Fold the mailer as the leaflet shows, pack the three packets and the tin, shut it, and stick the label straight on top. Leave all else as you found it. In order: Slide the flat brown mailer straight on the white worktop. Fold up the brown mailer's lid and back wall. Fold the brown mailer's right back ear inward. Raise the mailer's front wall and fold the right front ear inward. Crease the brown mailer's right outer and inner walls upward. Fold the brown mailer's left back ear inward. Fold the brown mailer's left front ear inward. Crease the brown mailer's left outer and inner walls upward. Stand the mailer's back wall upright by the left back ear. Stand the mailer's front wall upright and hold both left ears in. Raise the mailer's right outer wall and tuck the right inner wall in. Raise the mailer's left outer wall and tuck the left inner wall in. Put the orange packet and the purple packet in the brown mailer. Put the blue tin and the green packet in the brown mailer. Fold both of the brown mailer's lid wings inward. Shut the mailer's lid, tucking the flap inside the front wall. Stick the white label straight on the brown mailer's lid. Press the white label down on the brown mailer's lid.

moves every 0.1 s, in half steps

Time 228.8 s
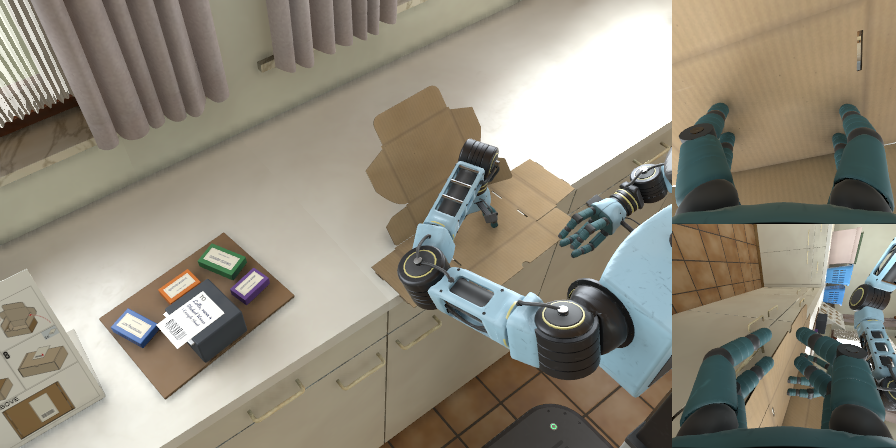C549 R619772460418534454470406483024t518480631i519520631m481520631r481480631e728711474 L564774479500600500407500463112t519566631i519434631m481434631r481566631e532728410

R450556490e454554539
R453526518e461532533
R467486525
R481456515 Lm500501501r500497502
R490438509
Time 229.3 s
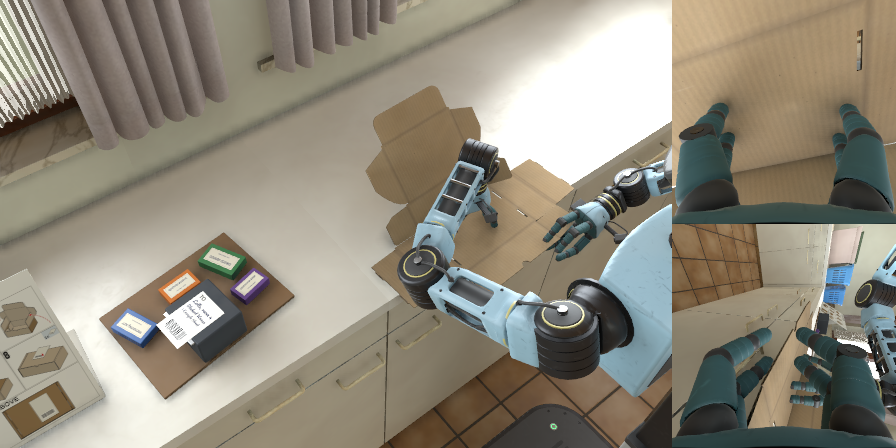C549 R612773462419534453470406483024t518480631i519520631m481520631r481480631e722717479 L564774479500600500407500463112t519566631i519434631m481434631r481566631e532728410

R488430511
R481432522
R473434530 Lt500498500i500506503
R466442538r500507499
R460452545r500508498 Lr500496501
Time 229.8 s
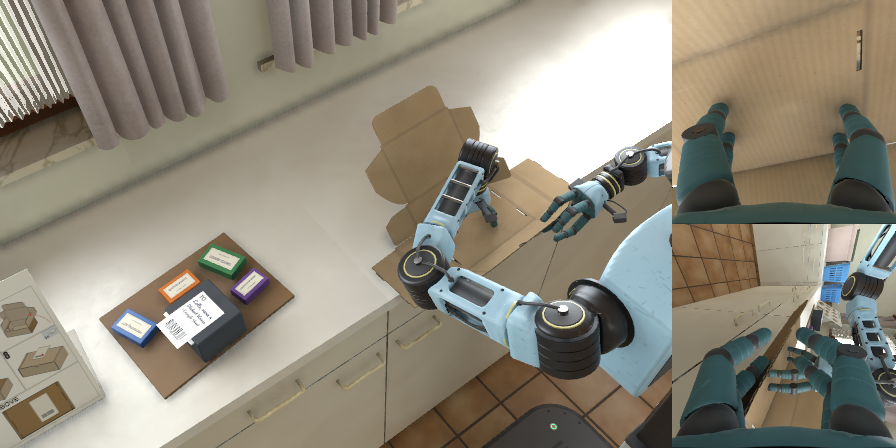C549 R608761467419535453470406483024t518480631i519520631m481520631r481474632e723713479 L564774479500600501407500462112t519566631i519434631m481434631r481566631e532728410

R456464553r500510498
R452476556
R454490555r500510498
R457500550 Li500507502
R462508545r500509498 Lr500497501
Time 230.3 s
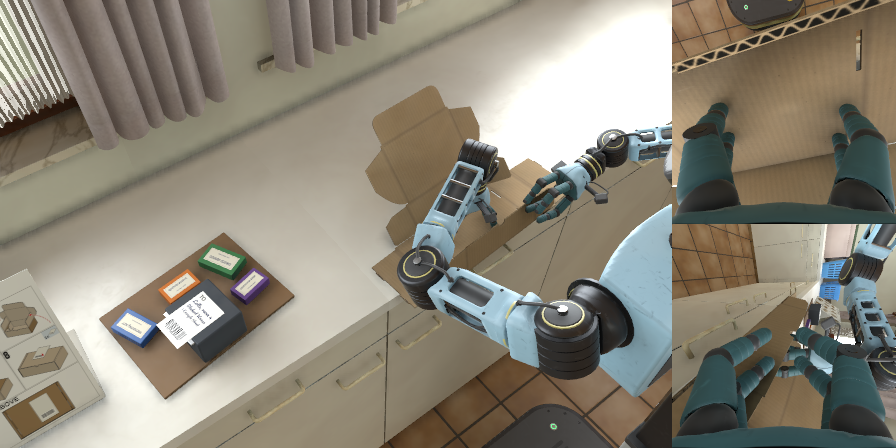C549 R600758477419534453470406483024t518480631i519520631m481520631r481482631e716716485 L564774479500600501407500462112t519566631i519434631m481434631r481566631e532728410

R468510537r500506498
R477510524 Li500507502
R488504511r500500499 Lt499499501
R509494485r500498500 Lm500502500
R529486461r500496501
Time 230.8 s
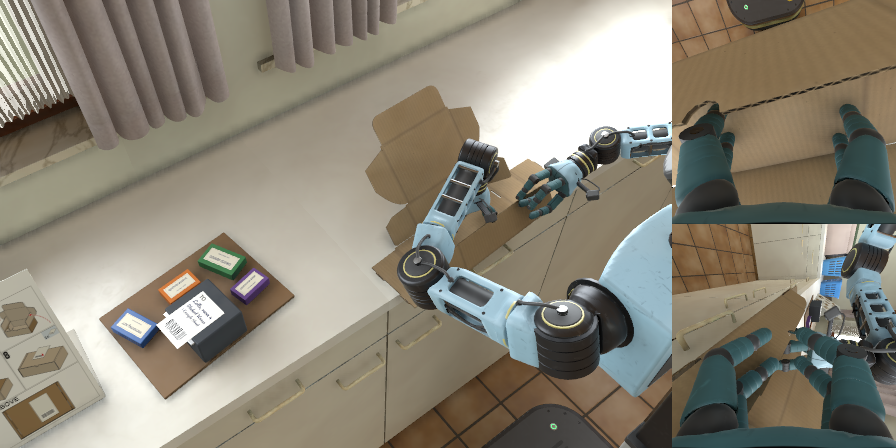C549 R598758480419534453470406483024t518480631i519520631m481520631r481486629e713717487 L564774479500600501408500462112t518566631i519434631m481434631r481566631e532728410

R545490443r500495502 Li500507503
R556500436r500494502
R566512446r500494502
R570520459r500495501
R554516476r500496501
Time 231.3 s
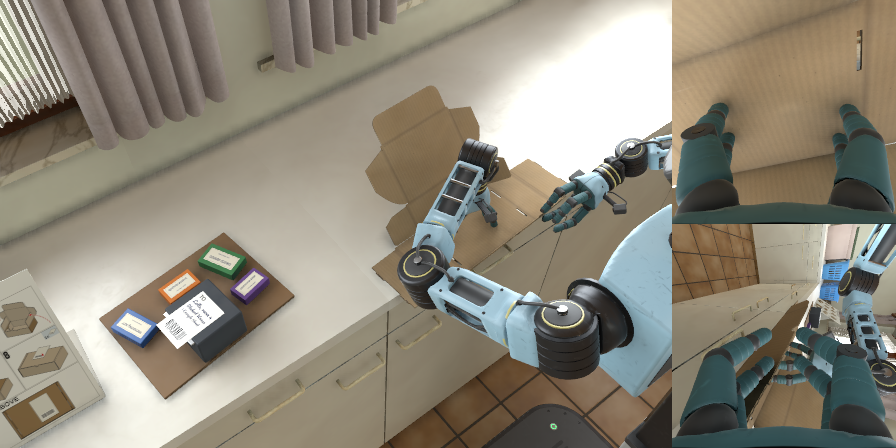C549 R611759469418534454470406483024t518480631i519520631m481520631r481480631e723712479 L564774479500600500408500462112t518566631i519434631m481434631r481566631e532728410

R529510486r500499500 Lm500502501
hold
Rr500501500 Lr500497502
hold
hold
R529490509t500505500i500495500m500494500r500505500 Li500508502m500502501
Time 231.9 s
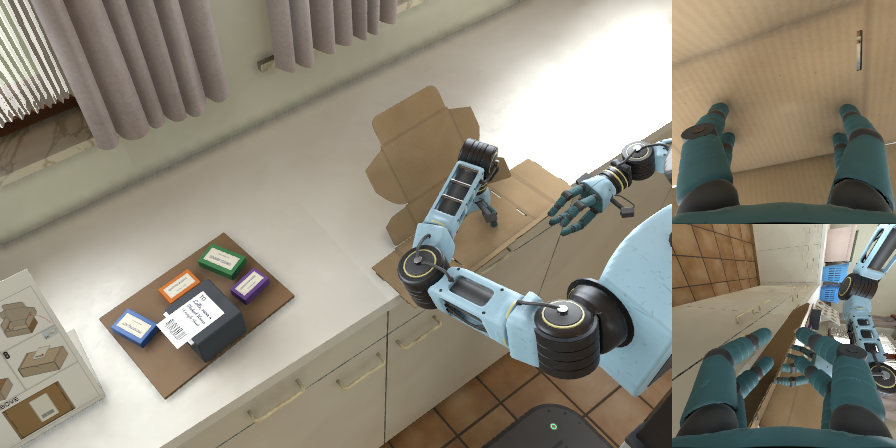C549 R613760468419534453470406483024t518480631i519520631m481520631r481480631e726711476 L564774479500600500407500462112t518566631i519434631m481434631r481566631e532728410

R558480518r500505500
R581472524t500505500i500495500m500494500r500506500 Lt500498500
R587474531500496500500t500505500i500495500m500495500r500505500 Lr500496501
R578498552506476492500t500505500i500495500r500505500 Lt500498501m500501502
R567526576514452484500t500508497i500488496m500487495r500512496
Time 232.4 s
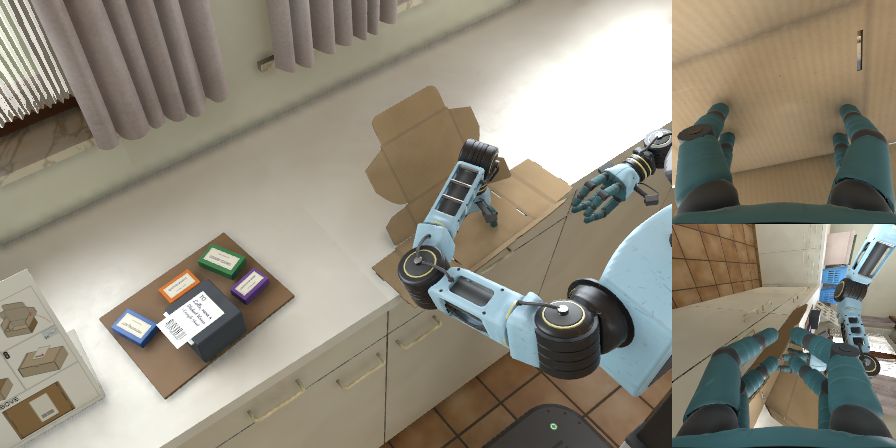C549 R628756474420536451470407481010t518487631i519513631m481512632r481487631e732704468 L564774479500600501407500462112t518566631i519434631m481434631r481566631e532728410

R558548595521436478500t500502500i500498500m500499500r500502500 Li500507503
R548556597522430474500m500501500 Lm500502501
R525560564519444478500
R497556521514462484500 Lm500502500
R467544484e459522533
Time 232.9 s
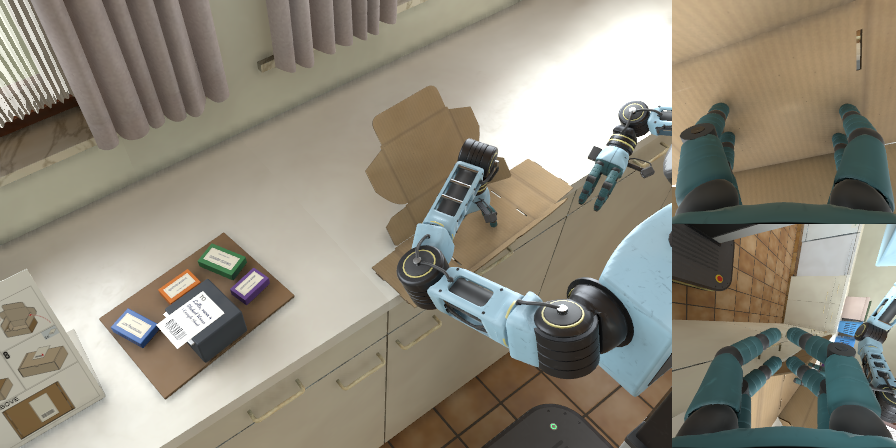C549 R637767488450552431470415457005t518489631i519511631m481510631r481489631e720713481 L564774479500600501407500462112t519566631i519434631m481434632r481566631e531728410

R446526468505490495500 Lm500502500
R440512485
R444506508 Li500506502
R446502531
R443502544 Lm500503500r500497501
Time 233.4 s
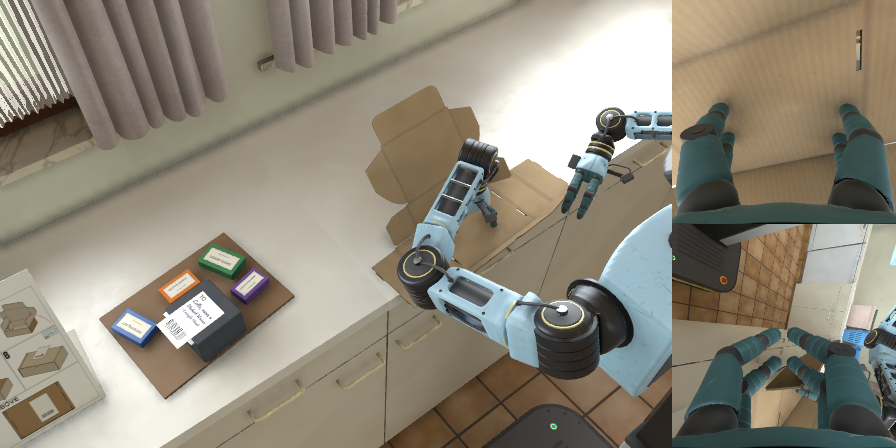C549 R627771487454554429471416455006t518489631i519511631m481511631r481489631e712717487 L564774479500600500407500462112t519566631i519434631m481434631r481566631e532728410

R437500543
R430500539
R425498528 Lm500502501
R422496518
R421494506
